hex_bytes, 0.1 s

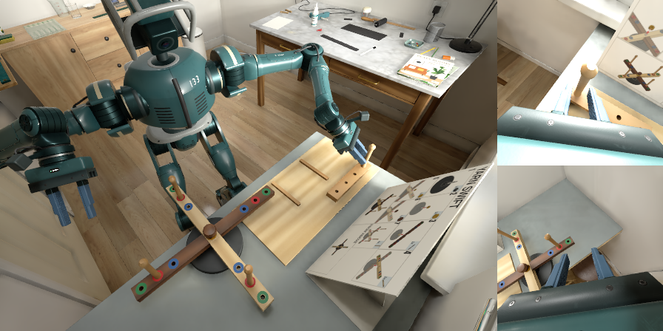R -393 462 258, 22 72 -66, -95 1 -31, 43. L 363 646 564, 66 66 -36, -47 0 -88, 29. Base. Camera 716, -4 77 64, 100 5 0

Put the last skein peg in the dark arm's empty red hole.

8008008008008008009D080E80683E800800800BD4800800800
